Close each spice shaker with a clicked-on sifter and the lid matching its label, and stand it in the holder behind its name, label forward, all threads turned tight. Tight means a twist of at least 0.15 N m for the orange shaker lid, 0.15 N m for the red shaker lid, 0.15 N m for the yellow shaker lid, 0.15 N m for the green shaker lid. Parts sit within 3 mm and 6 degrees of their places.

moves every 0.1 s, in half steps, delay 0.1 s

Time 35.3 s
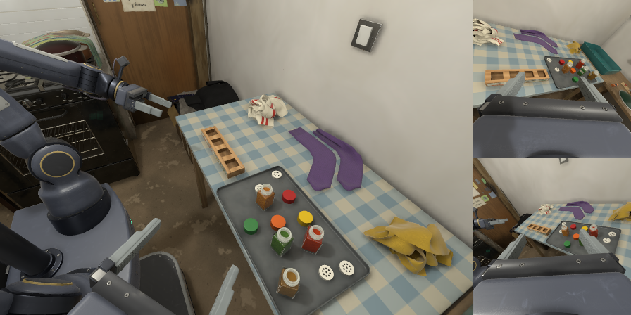C544 R487573283535528589587525458110e396528245 L445594402592538490503467406110e347526362

hold
B504498497
B516492488
B530484478
L510502499 B541478469
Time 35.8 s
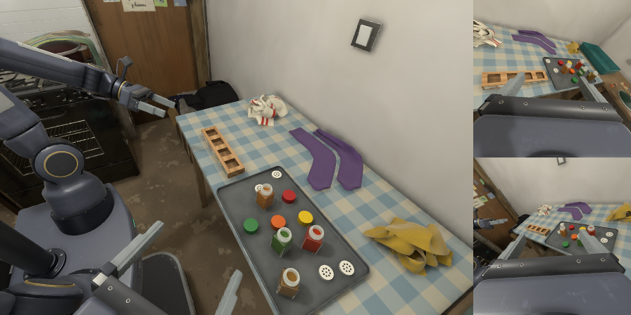C544 R490572281537528589587524456110e398528245 L451594401592537488501467405110e351526362

B544475466
B542476467
B533482475
B521489484
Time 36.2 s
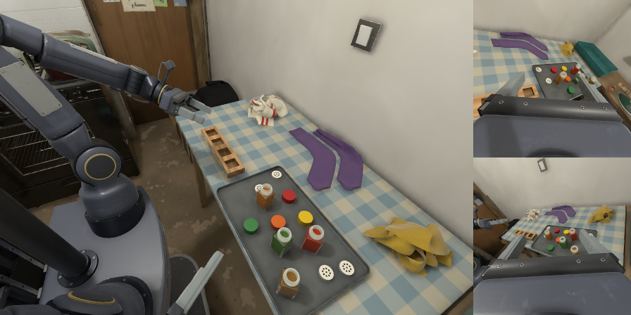C544 R510573270545528585582525448110e412528243 L482594393590538479492467406110e376526364

hold
hold
hold
hold
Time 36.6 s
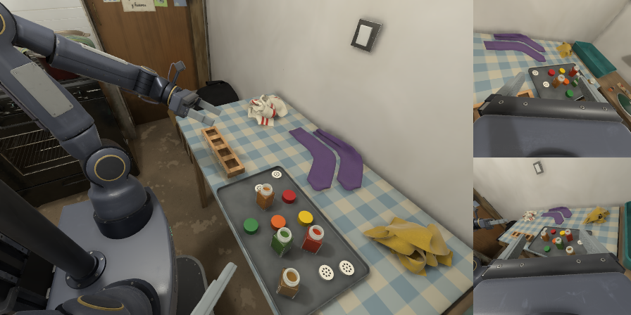C544 R512573267547528584581524447110e416528242 L486594391590538478491467406110e384526364

hold
hold
hold
L508500498502502501460
L523502498506506502460
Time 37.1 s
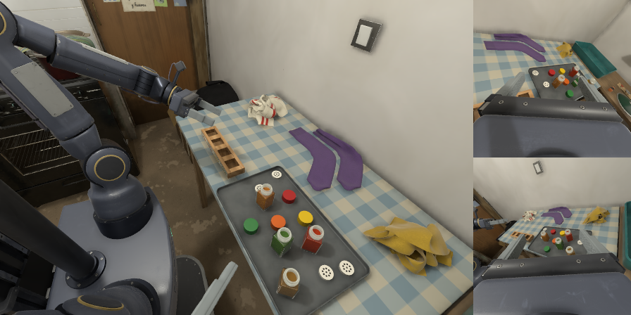C544 R512573267547528584581525447110e416528242 L486594391590538478491467406110e384526364

L552514498514514507460
L578530499521520512500
L598556498524524511460
L606576496527528511460
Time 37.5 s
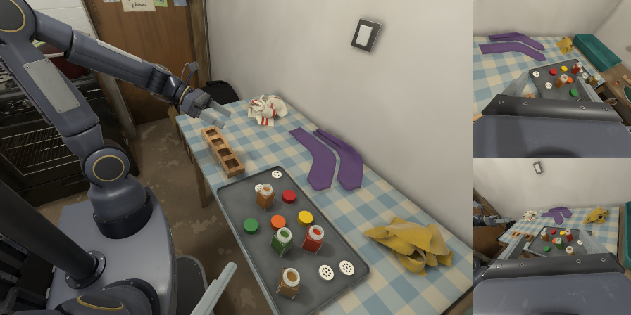C544 R512573267547528584581525447110e416528242 L496597391586544474483475404090e392526373

L606588496527530511469
L603586497525532509500
L599584496522532507500
L593580497519530508500
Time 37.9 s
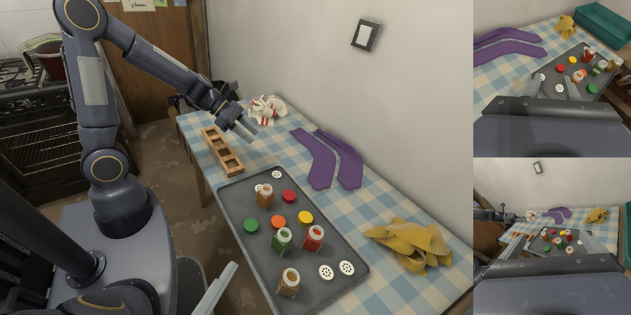C544 R513573268547528584581525447110e416528242 L519614390575556465464491407045e419530391

L573564498516524506500
L554546498511518502500
L532526499506510502500
L514512500504506501500
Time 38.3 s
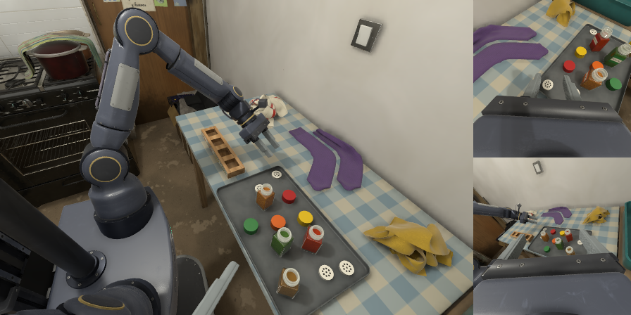C544 R513573268547528584581525447110e416528242 L536629389565563458447499415045e441539399

hold
hold
hold
L498500499
hold
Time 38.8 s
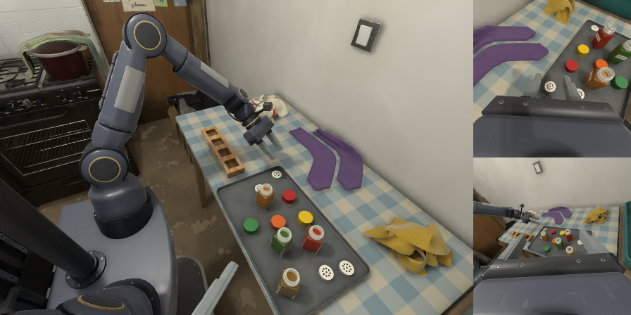C544 R513573268547528584581525447110e416528242 L538630390564564458445500417045e443541399

hold
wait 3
L497496501
hold
hold
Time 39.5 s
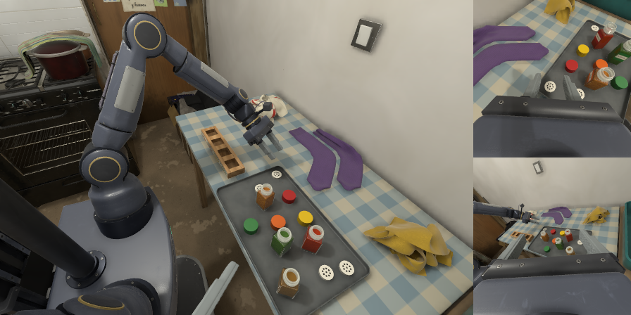C544 R513573268547528584581525447110e416528242 L538630390564564458445500417045e443541399

L497498498
hold
L498500499
L501512498
L503532495
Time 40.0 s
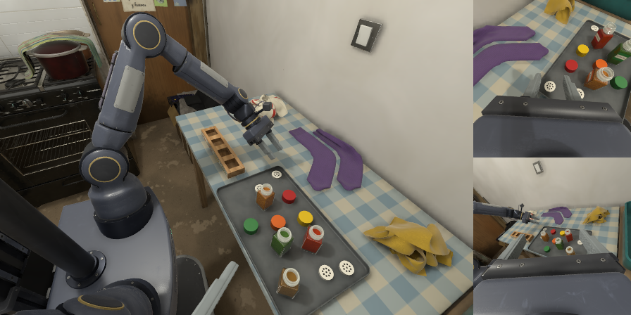C544 R513573268547528584581525447110e416528242 L537630389564564458445500417045e443541399

L507564493
L511588491
L511590491
L508574491
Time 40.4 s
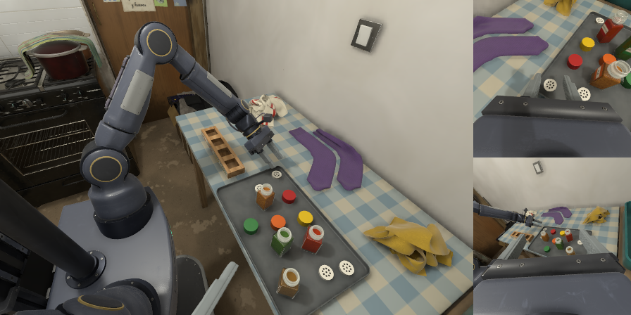C544 R513573268547528584581525447110e416528242 L539643388564564458445500417045e449548404

L504548493
L502524497500500500460
L499510497500500500460
L498504499500500500460
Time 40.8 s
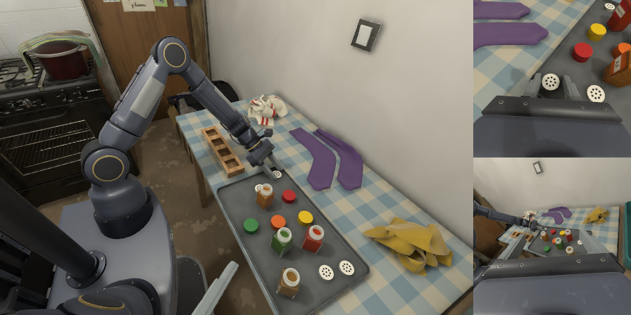C544 R513573268547528584581525447110e416528242 L541655387564564458445500417045e454556409

hold
L499500502500500500460
L498498499500500500490
L498498499500498500490
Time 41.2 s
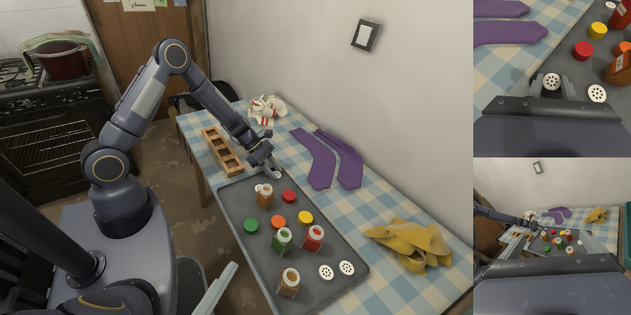C544 R513573268547528584581525447110e416528242 L541655387564564457445500417036e454557409

L498498499500500500490
hold
hold
hold
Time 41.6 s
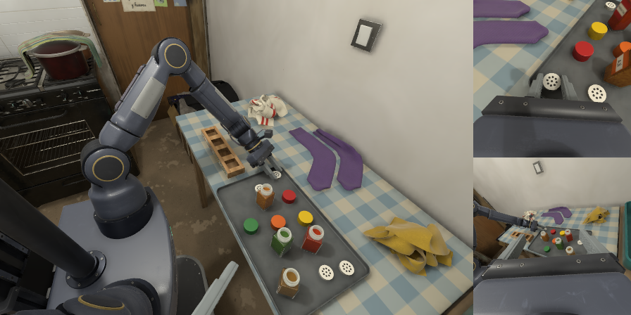C544 R513573268547528584581525447110e416528242 L541655387564564458445500417036e454556409

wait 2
L498488499
L493472496
L473440479498508496500
L448414458493516493500
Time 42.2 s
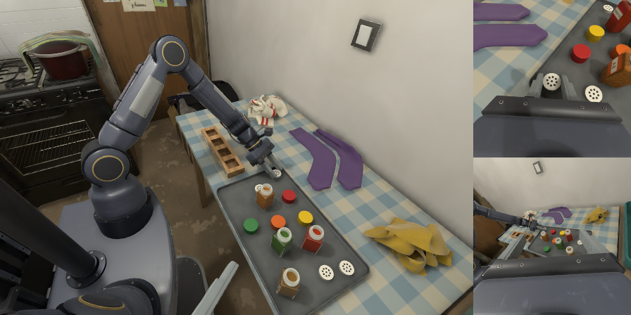C544 R513573268547528584581525447110e416528242 L540651386564564457444500417036e453555408

L424404437489522491500
L406408425487528487500
L411428431487526487500
L428446442489522488500
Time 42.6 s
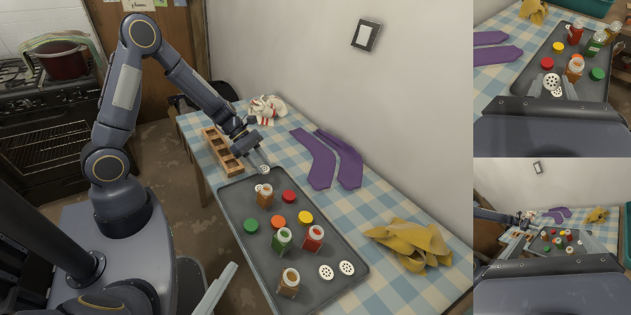C544 R513573268547528584581525447110e416528242 L523632373560555443431500427036e439542404

L457470464493514493500
L477488480
L491496492498502499500
L497498498
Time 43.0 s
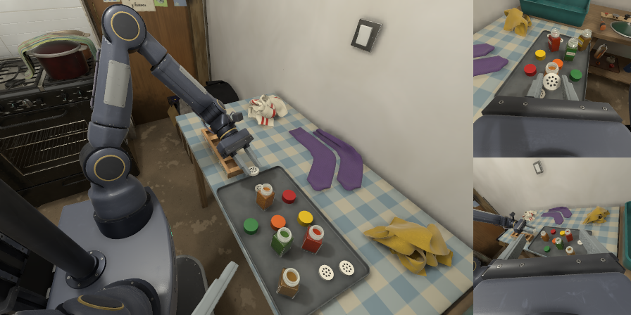C544 R513573268547528584581525447110e416528242 L515627366558550436426500433036e431538402

hold
hold
hold
L512502486494500494500
L525504473489500491500
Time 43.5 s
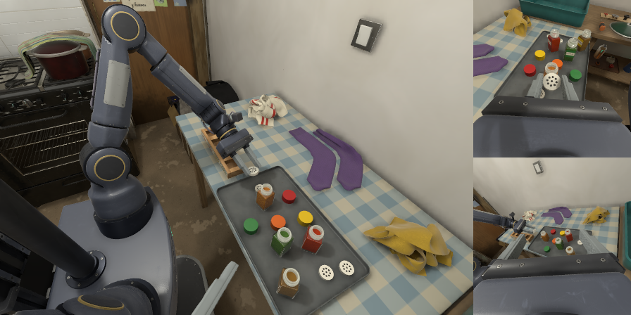C544 R513573268547528584581525447110e416528242 L516627366558550435426500433036e431538402

L531506465488500489500
L528506466491500492500
L524508471
L518508476
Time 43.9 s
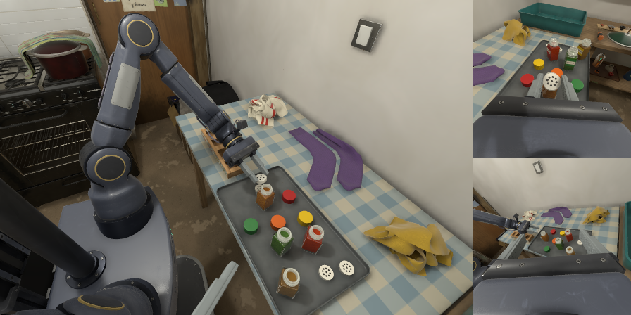C544 R513573268547528584581525447110e416528242 L522629359561541432425500433036e437543406

L512508482
L509508487
L507506490
L504502493
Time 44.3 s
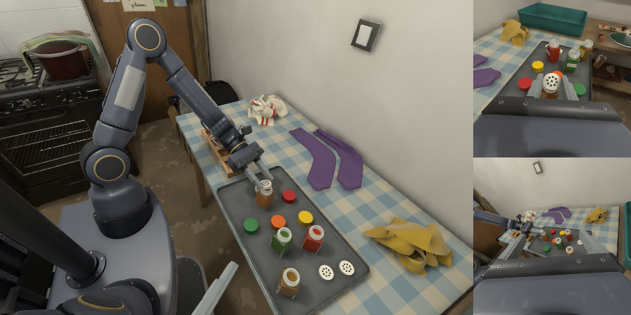C544 R513573268547528584581525447110e416528242 L525631356561541432425500433036e441546407

L503500495
L503500495502500501500
L502502494512500511500
L501506496523500520500
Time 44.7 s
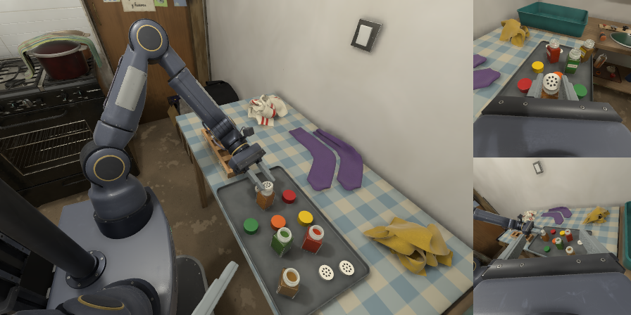C544 R513573268547528584581525447110e416528242 L526631355560543432425500433036e442546407

L501506496526500522500
L499506497524500521500
L499506502517500514500
L498508503508500506500
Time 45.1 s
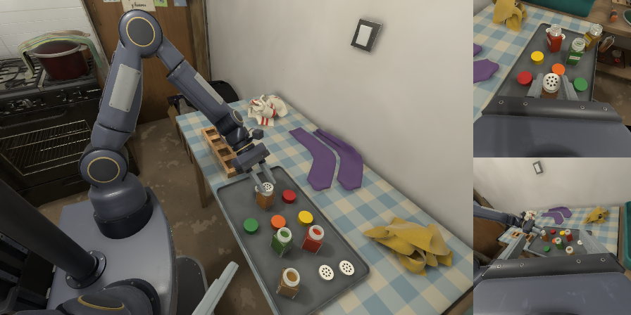C544 R513573268547528584581525447110e416528242 L526633354552562441425500433036e443539397

L496512502
L497516501
L497516501501500503500
hold
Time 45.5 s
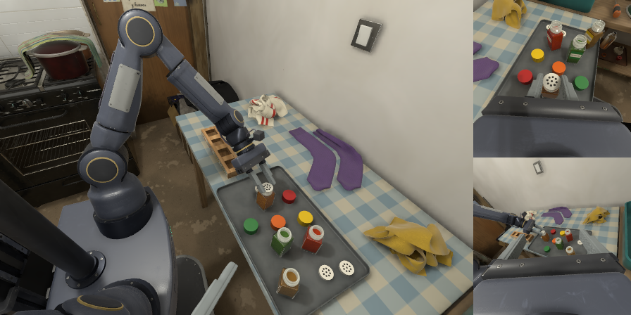C544 R512573267547528584581525447110e416528242 L526634354552563442425501434036e444539396

hold
L497508501502500504516
L497500501502500504521
hold
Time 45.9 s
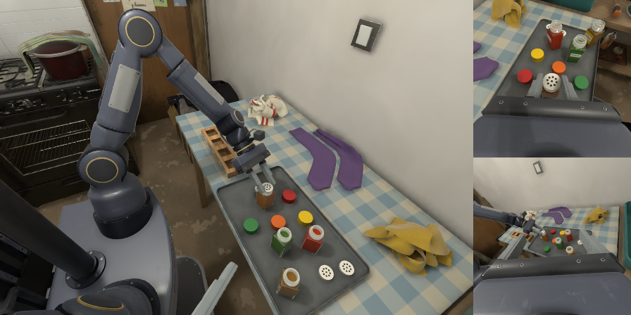C544 R513573267547528584581525447110e416528242 L526634354551564442425500434036e444539396

hold
L498498499500500500500
L498494499
L498484499
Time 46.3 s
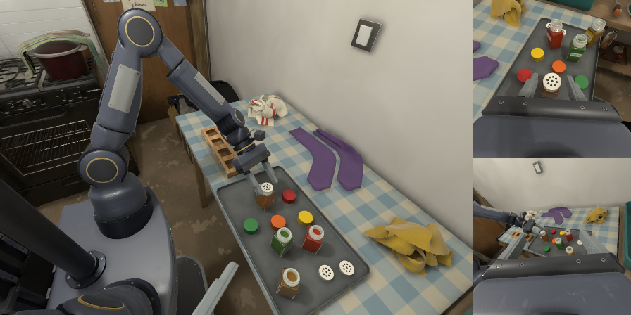C544 R513573268547528584581525447110e416528242 L526634354551564443425500434057e444538395

L498474496506504499500
L504472483524516499500
L511476473547530502500
L517486461564548504500
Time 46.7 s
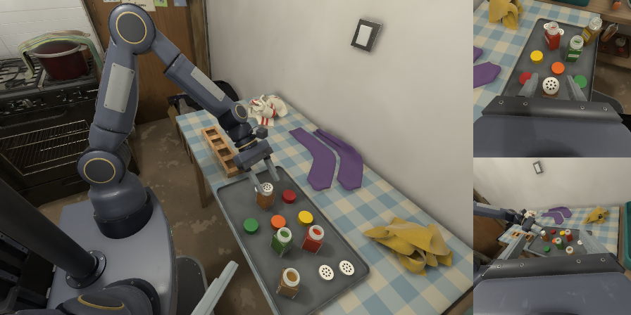C544 R513573268547528584581525447110e416528242 L527629352546571447420507440057e442535391

L520500456571558509500
L521508454572568514500
L520506456569574519500
L517504461559570523500
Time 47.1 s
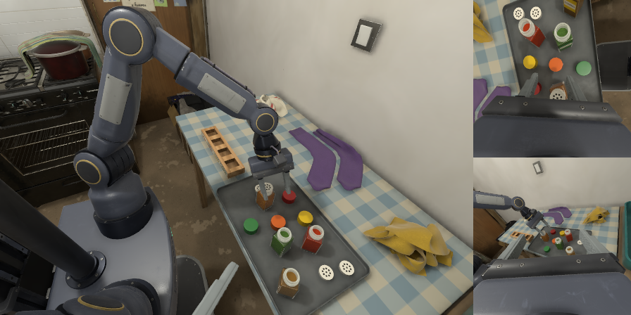C544 R513573267547528584581525447110e416528242 L531629343522594474403519489057e451532369

L513504466547560524500
L507510478530540520500
L503516488514520512500
L499512494505508503500
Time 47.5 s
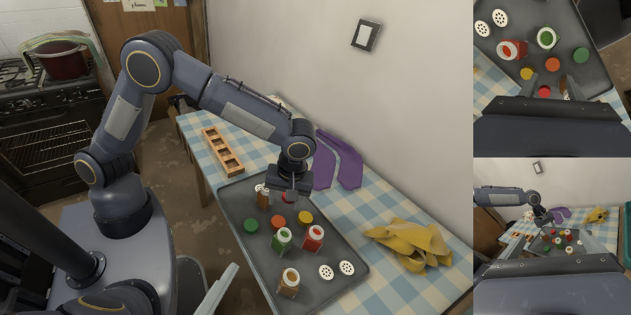C544 R513573267547528584581525447110e416528242 L534631337501600499404501529057e463538353

L497504501502502501500
hold
hold
L497500501
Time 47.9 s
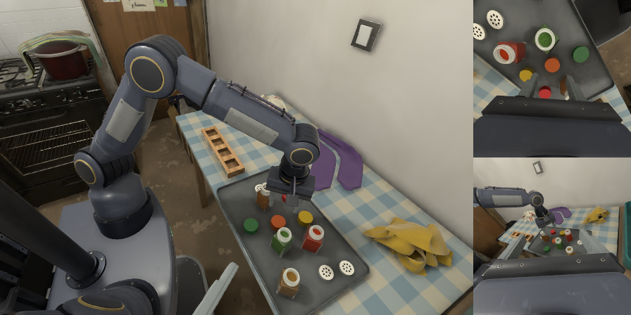C544 R513573267547528584581525447110e416528242 L534632336500600500405500531057e465540351

hold
hold
L497512501
L497530501
L497562501
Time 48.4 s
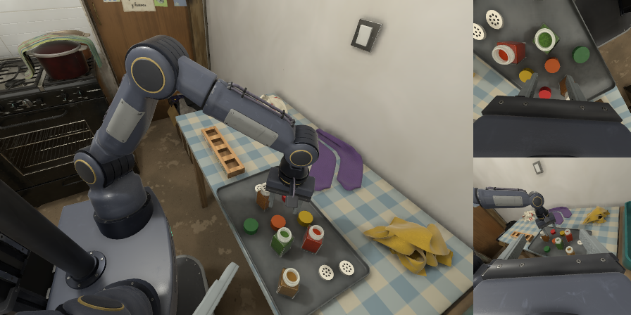C544 R513573267547528584581525447110e416528242 L534634336500600500405500531057e465540351

L498586499
L497590501
L497574501
L497546501
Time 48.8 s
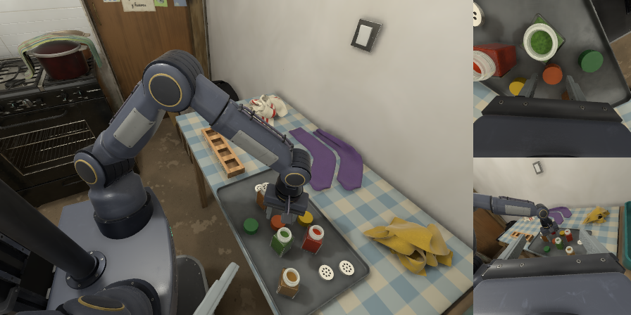C544 R513573267547528584581525447110e416528242 L534651336499600500405499531057e472546350

L497526501499502497460
L497508501499502497460
L497502501500500500460
L500500500500500500460
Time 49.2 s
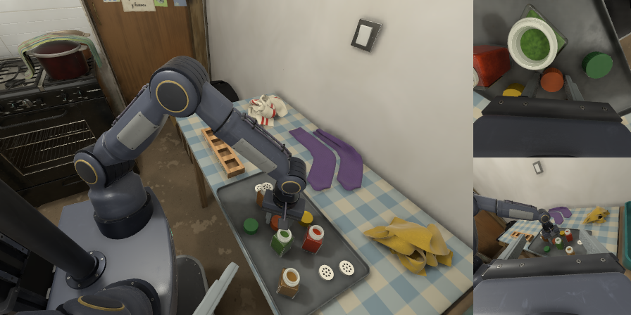C544 R513573267547528584581525447110e416528242 L534656336500600500405500532044e474548349

L499500502500500500490
L497500501500500500490
L497500501500500500490
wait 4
L497486501
L497468501
L499434502
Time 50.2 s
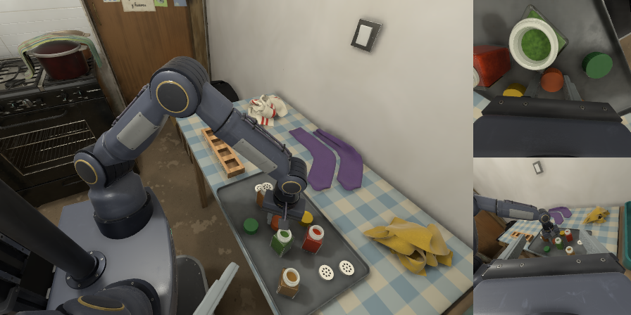C544 R513573267547528584581525447110e416528242 L534655336500600500405500532043e474548349

L497408505498496499500
L486394524493476496500
L472396549487450494500
L456414577478422493500
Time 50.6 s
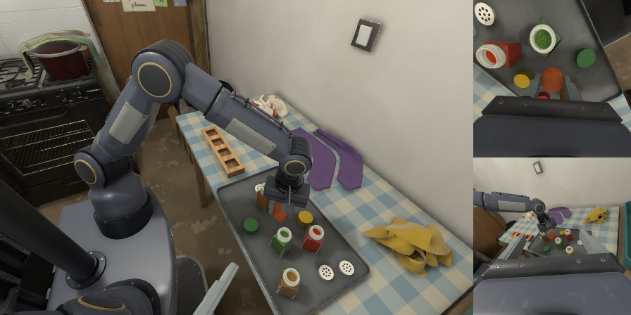C544 R513573267547528584581525447110e416528242 L533638338502600498403502525043e466540352

L447438594471404493500
L448464593469406496500
L456486577473422501500
L472504549482450502500
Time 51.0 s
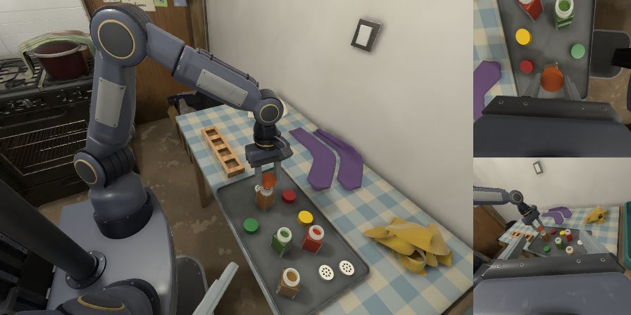C544 R513573267547528584581525447110e416528242 L524624356513598483408505461043e447529365

L484512523490476501500
L493510510497490501500
L496504502
hold
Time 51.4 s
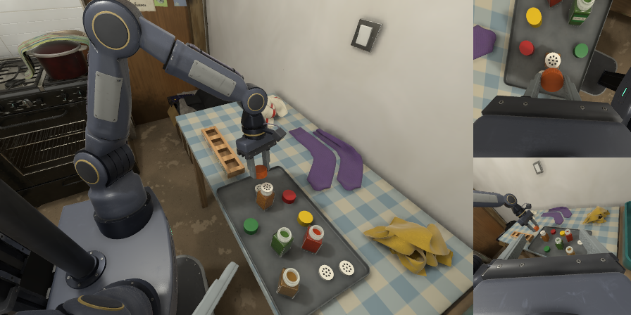C544 R513573267547528584581525447110e416528242 L520626363516596478420499440043e444528369

hold
hold
L509510487
L519520472
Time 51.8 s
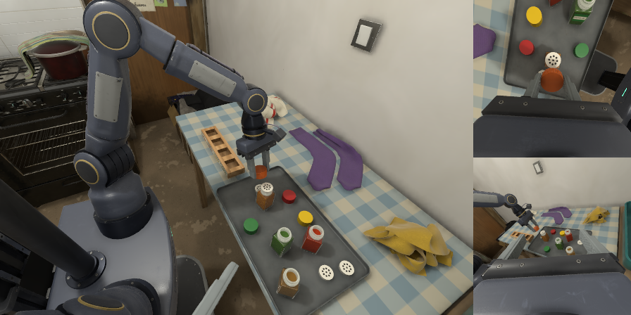C544 R513573267547528584581525447110e416528242 L520626363516596478420500440043e444528369

L521522468
L517518475
L513512484499500497500
L507508490
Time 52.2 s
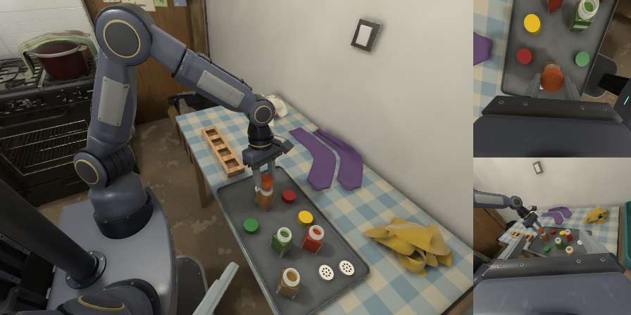C544 R513573267547528584581525447110e416528242 L524631357516596478420500440043e449530366

L503502492
L503500492502500501500
L503502495512500511500
L499504497524500518500
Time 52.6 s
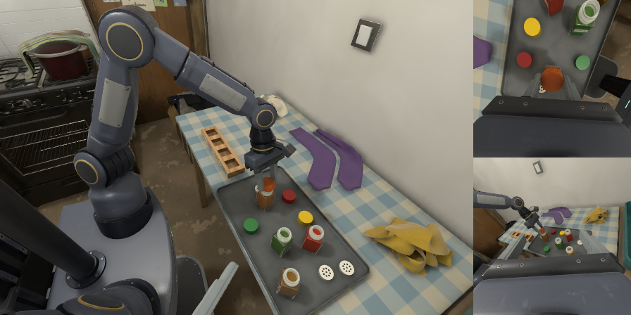C544 R513573268547528584581525447110e416528242 L526632355516597479420500440043e451531365

L501504498528500519500
L500506500527500518500
L496508502518500512500
L495508504508500506500
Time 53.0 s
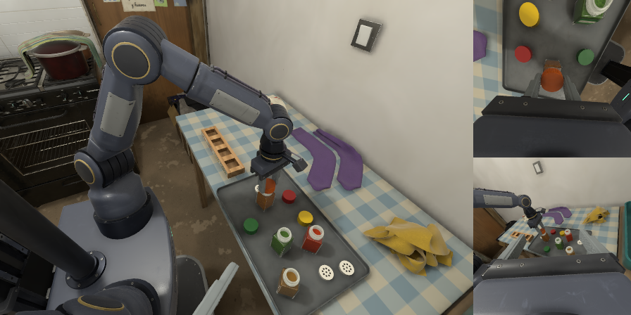C544 R513573267547528584581525447110e416528242 L526633355502600498420500440043e457534354

L496510502
L496514502
L497514501500500500500
L497512501500504500500
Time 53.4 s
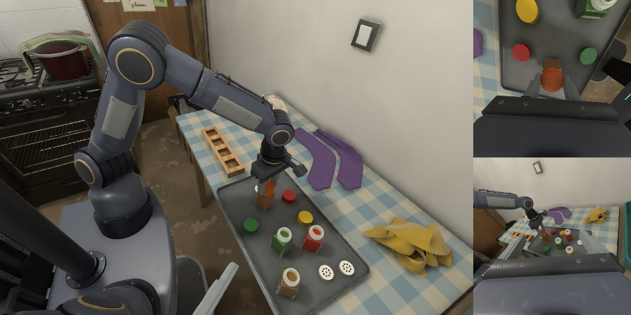C544 R513573267547528584581525447110e416528242 L525636355500600500420500440043e459535352

L497510501500526500500
L497510501500552500500
L497510501500580500500
L497510501500598500500
